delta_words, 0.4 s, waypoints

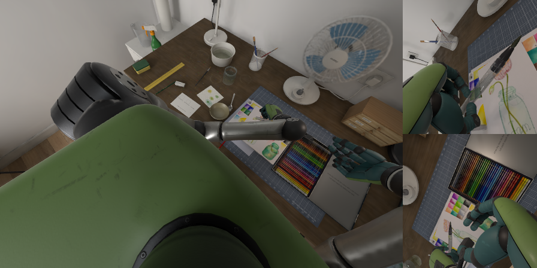R 419 398 121, -34 42 84, 54 82 -19, 33, tips 15 23 124, 24 71 126, 6 71 125, -10 40 66, -22 39 60. L 289 572 295, -27 94 19, -40 7 -91, 3, tips 18 -33 107, 18 -58 108, 6 -44 63, -10 -43 56, -22 -42 51. Camera 675, 0 93 36, 100 0 0

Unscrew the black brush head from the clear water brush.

R right 0 open 1t500500500i500500500m500500500l500500500 L right 25 up 34 away 2 tipaway 3 cw 16 tipright 14 close 3t500490495i502511494m500500500r500500500l500500500
